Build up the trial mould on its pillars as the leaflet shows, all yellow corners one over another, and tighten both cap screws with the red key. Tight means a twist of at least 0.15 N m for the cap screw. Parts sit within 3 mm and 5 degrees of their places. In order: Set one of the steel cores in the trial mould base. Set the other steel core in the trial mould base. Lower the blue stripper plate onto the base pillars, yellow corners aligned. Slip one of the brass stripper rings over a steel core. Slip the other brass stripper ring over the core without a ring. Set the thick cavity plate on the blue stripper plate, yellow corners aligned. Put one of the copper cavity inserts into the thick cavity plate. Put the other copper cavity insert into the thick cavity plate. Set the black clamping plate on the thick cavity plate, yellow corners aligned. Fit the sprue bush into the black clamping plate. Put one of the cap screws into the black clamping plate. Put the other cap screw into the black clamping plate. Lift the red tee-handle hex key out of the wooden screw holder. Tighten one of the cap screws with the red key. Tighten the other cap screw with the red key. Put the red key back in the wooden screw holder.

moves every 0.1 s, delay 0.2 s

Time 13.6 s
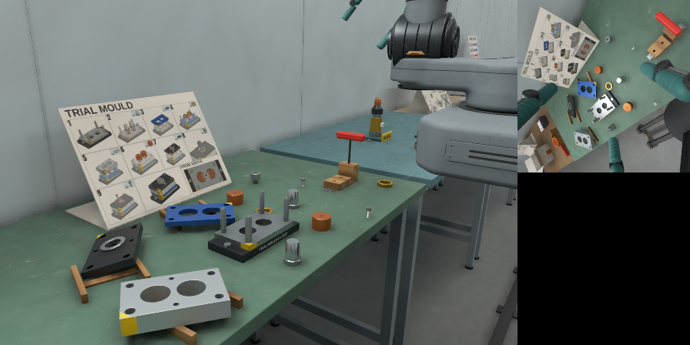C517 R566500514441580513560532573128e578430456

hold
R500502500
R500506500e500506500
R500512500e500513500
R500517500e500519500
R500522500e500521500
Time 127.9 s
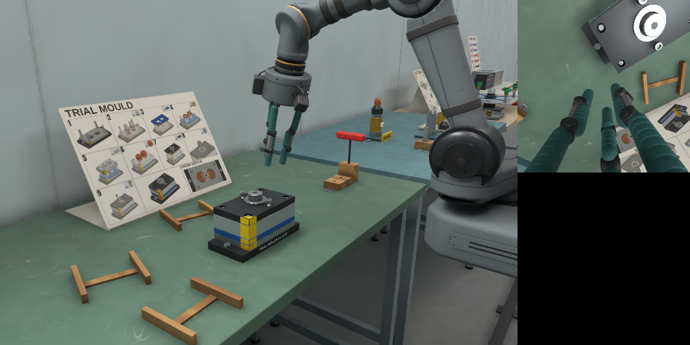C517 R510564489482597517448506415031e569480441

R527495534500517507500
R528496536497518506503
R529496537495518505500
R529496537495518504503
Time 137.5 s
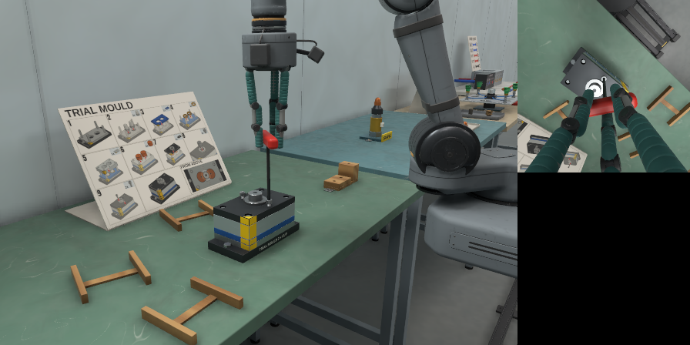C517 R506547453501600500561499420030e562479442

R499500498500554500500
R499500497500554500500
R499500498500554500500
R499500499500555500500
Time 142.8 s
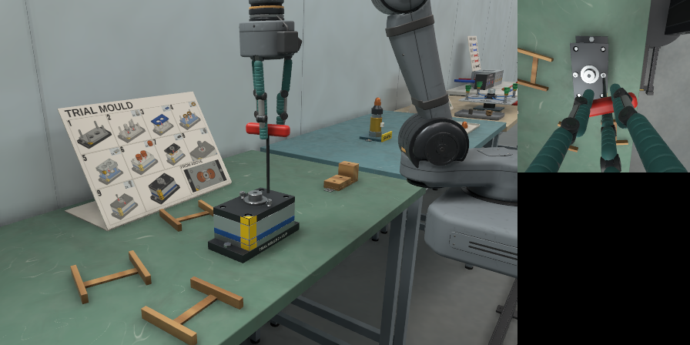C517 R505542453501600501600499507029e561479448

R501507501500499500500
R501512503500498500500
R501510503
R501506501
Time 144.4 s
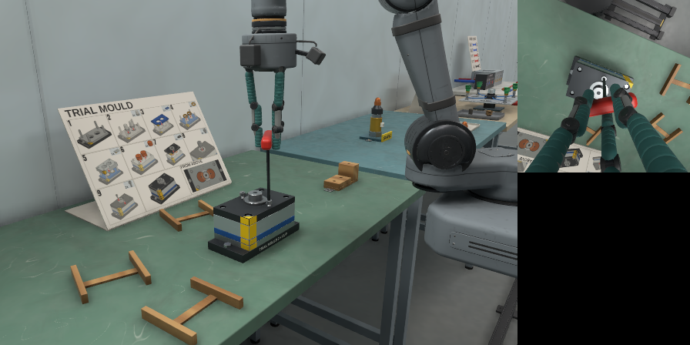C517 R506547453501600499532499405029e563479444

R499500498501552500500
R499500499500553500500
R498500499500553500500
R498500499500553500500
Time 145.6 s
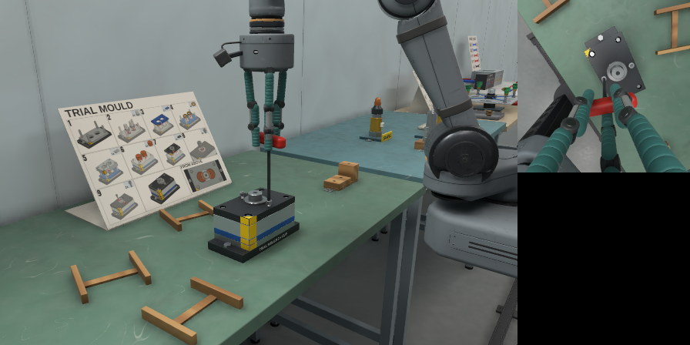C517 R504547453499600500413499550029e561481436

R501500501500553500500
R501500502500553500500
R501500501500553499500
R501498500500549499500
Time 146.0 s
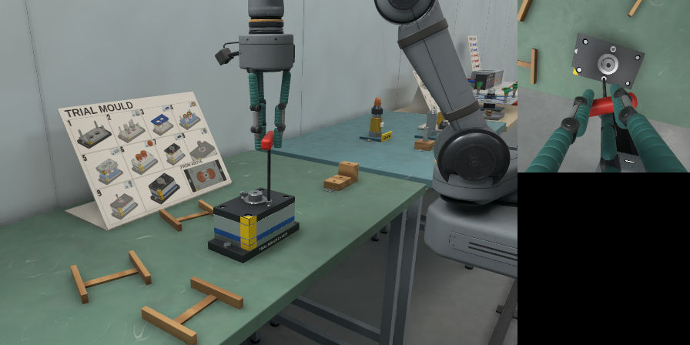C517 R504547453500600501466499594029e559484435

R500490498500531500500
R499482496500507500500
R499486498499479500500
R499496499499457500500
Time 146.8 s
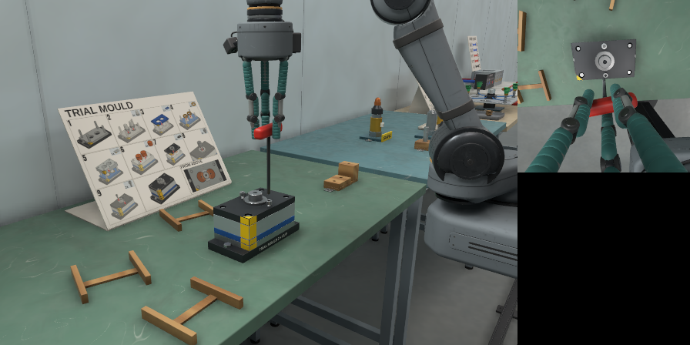C517 R503542453500600501490499599029e558483436

R501499498499446501500
R501499497500446500500
R501500499500447500500
R501500500499447500500
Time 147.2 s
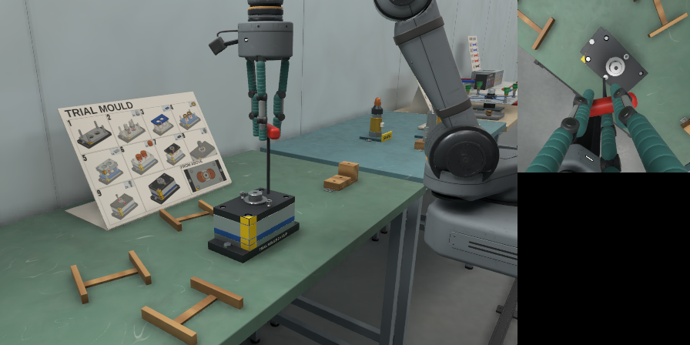C517 R503542452500600500427500569029e559482437

R502500499499446500500
R502500499499446500500
R502500500499447500500
R502500501499447500500
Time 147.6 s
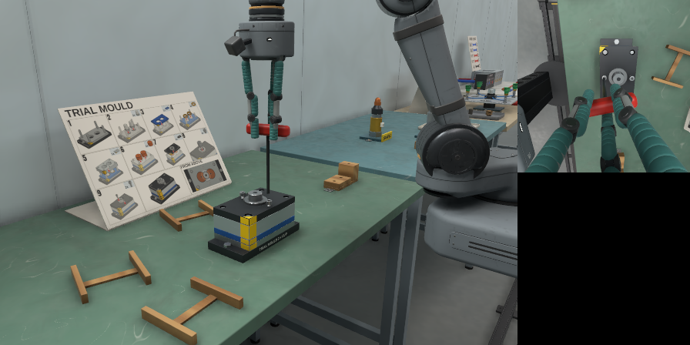C517 R504542451500600500400500494029e561480439

R502499501499447500500
R502499501499446500500
R502500502499446500500e500500505
R501500502499446500500
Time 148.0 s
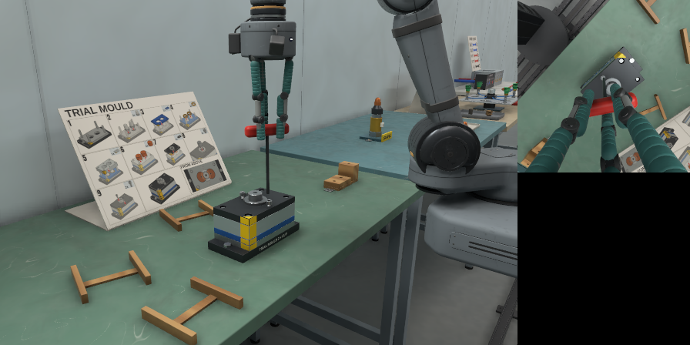C517 R505542451500600499444499417029e562479442

R501500501500447500500
R500500502500447500500
R500500502499446500500
R500500502499446500500
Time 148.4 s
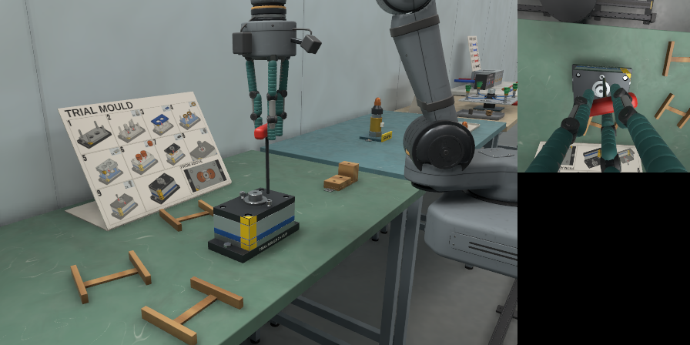C517 R505542452501600499523499403029e562479445

R499500502500447500500
R499500502500447500500
R499500501499446500500
R498500501499450500500
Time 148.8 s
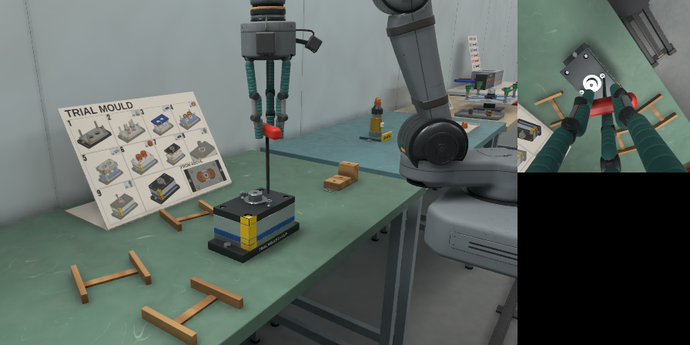C517 R505542453501600500586499450029e562479449

R499499501500469500500
hold
R500500499500499500500
R500500500
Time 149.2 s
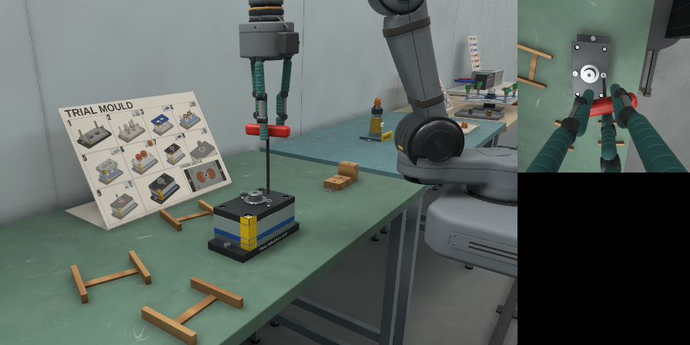C517 R505542453501600501599498515029e561479452

hold
R500501501
R501506502500499500500
R501511503500498500500
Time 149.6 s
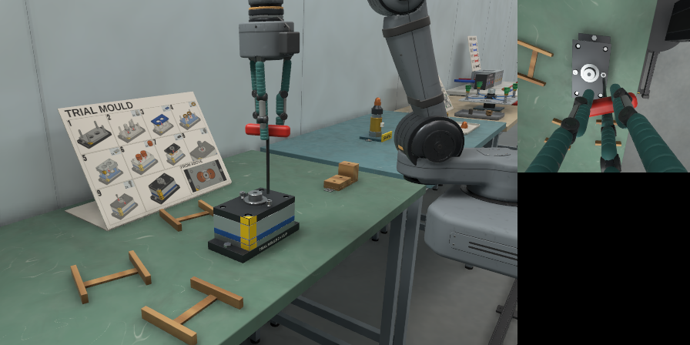C517 R505542453501600501599498516029e561479452

R501510503500498500500
R501506501
R500503500
R500503500500504500500e501499496
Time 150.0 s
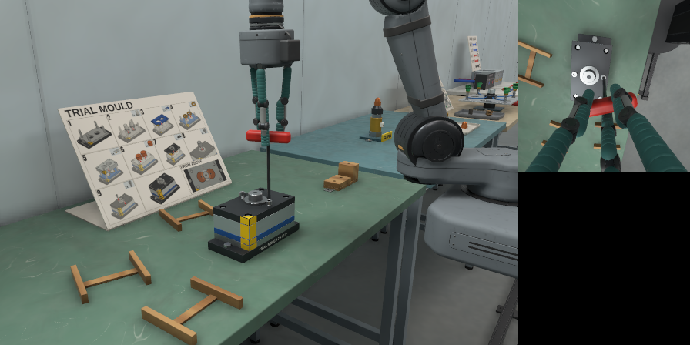C517 R505546454502600501598498518029e562479453

R501502500500522500500e501499493
R501501499501542500500
R502500498501551500500
R501500498501553500500
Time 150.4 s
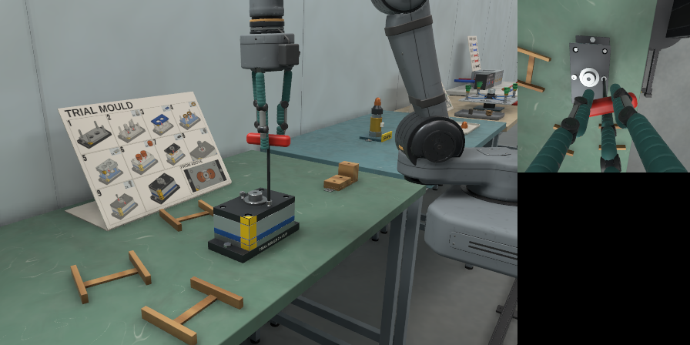C517 R505547454502600500600498504029e563478451

R501500499500553500500
R500500499500553500500
R500500498501553500500
R500500498501552500500
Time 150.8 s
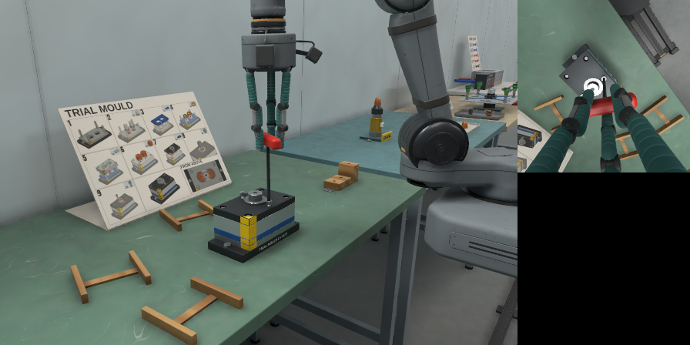C517 R506547454502600500573499432029e563478448

R500500498501553500500
R499500498501553500500
R499500499501553500500e499502489
R499500499501553500500
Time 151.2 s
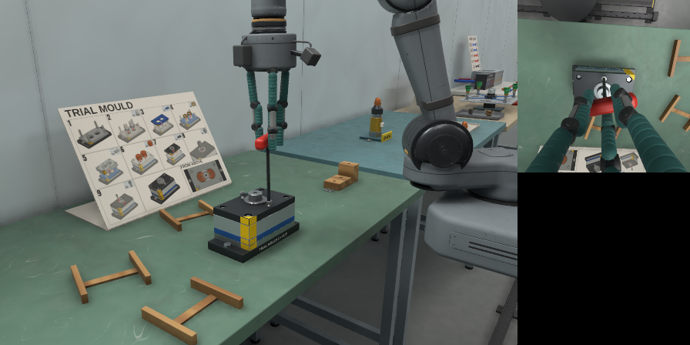C517 R506547453501600499501499400029e563478445

R499500499501553500500
R498500499501553500500
R498500500501553500500
R498500500501553500500
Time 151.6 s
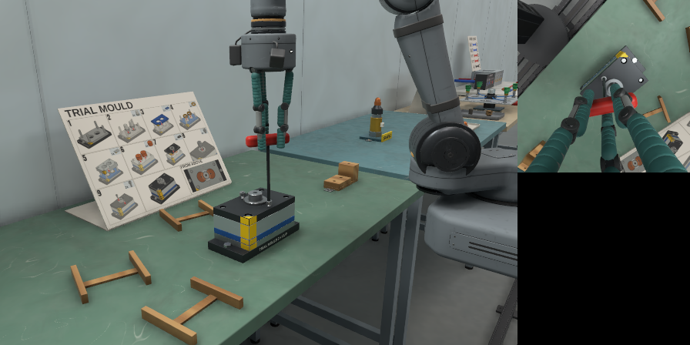C517 R505547452500600499429500430029e562479441

R499500501501554500500
R499500501501554500500
R499500501501553500500
R499500501501552500500
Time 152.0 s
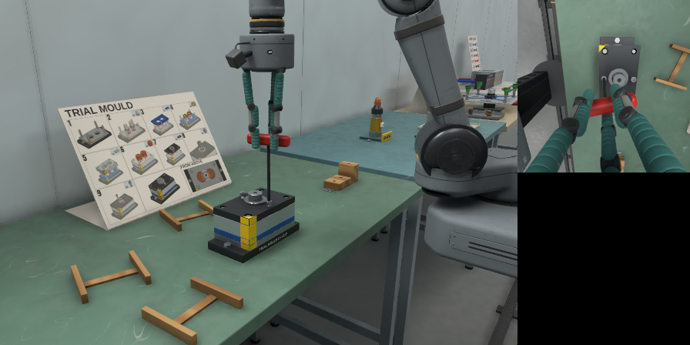C517 R504547452500600500400500504029e561480439

R499500502501553500500
R500500502501553500500
R500500502501553500500
R501500502501553500500
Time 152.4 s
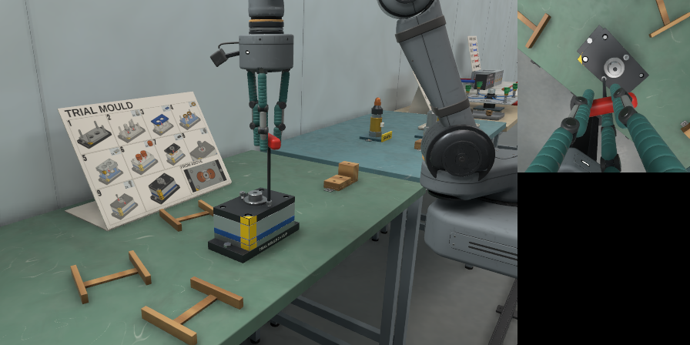C517 R504547453500600500426499568029e560481437

R501500501501553500500e497506494
R501499501501549500500
R500490498501531500500
R499482497500507500500
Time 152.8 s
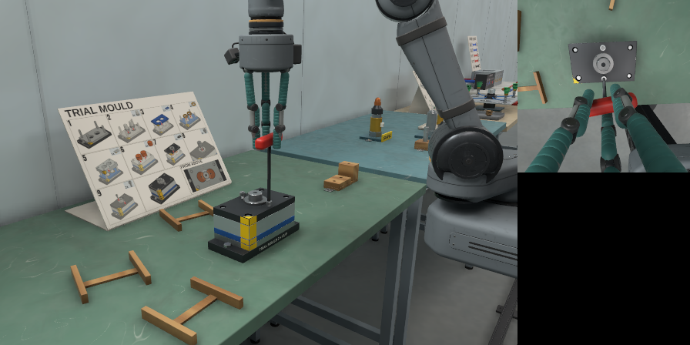C517 R504547454500600501508499600029e559483435

R499486498499479500500
R499496498499457499500
R499500498499448499500
R499500498499447500500
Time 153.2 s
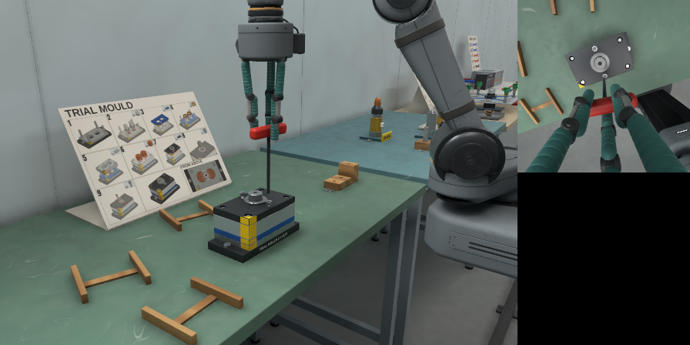C517 R504542453500600502521498598029e558483436

R500500498499447501500
R501500498499446500500
R501499498499446500500
R500500499499447500500
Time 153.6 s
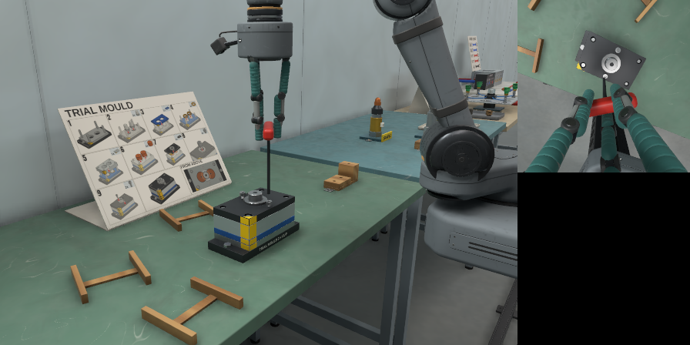C517 R503543452500600501445499583029e560481438

R501500499499447500500
R502499499499447500500e502498503
R502499499499447500500
R502500499499447500500
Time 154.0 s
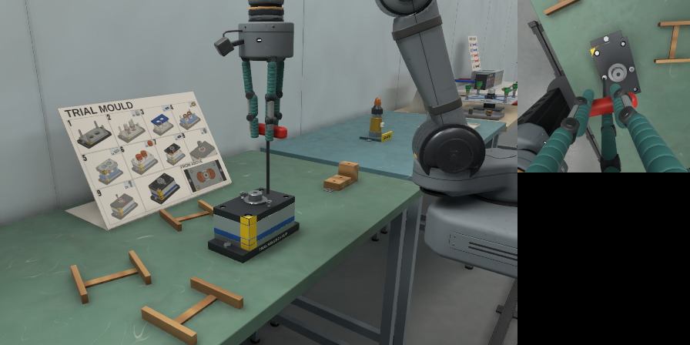C517 R504542451499600500401499517029e561480440

R502500501499446500500
R502500501499446500500
R502500501499447500500
R502500501500447500500
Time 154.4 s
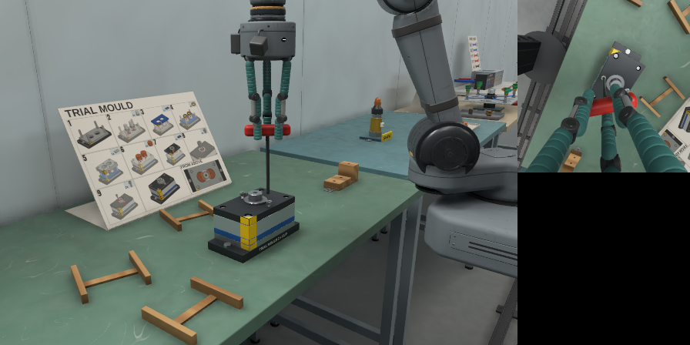C517 R504542451500600499420499440029e562479443

R501500501499446499500
R501500502499446499500
R500500502499447500500
R501500502499447500500
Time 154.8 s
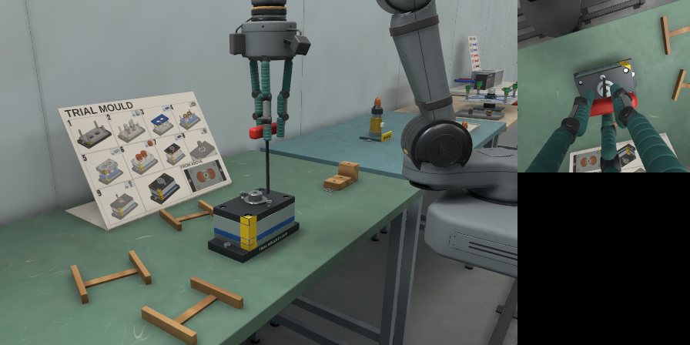C517 R505542452501600499490499401029e562479446

R501500502499446500500e500500505
R499500502499446500500
R499500501500447500500
R499500502500447500500
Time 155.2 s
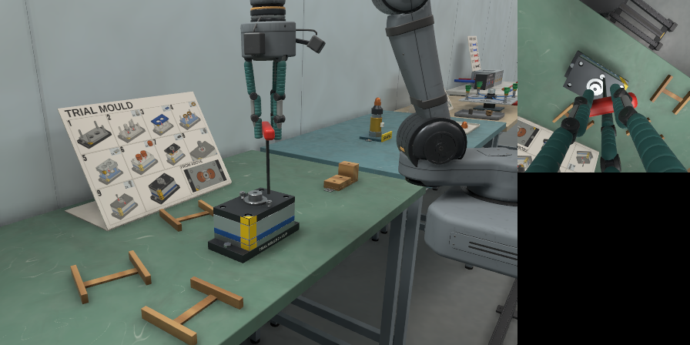C517 R506542453502600499565498424029e562478450

R498499502499446500500
R498499501499450500500
R499500500499469500500
R500500500500489500500
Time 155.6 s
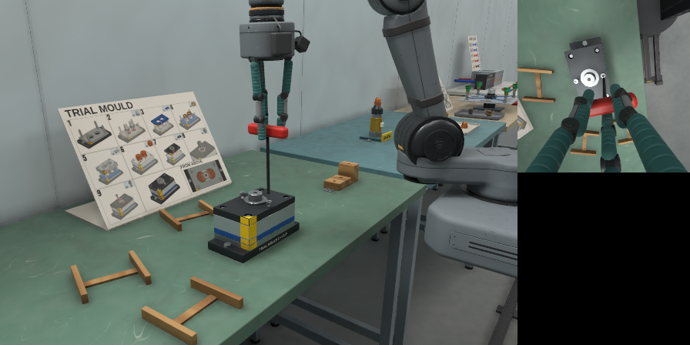C517 R505542453502600500600498496029e561479453

hold
hold
R500507501500499500500
R501512503500497500500
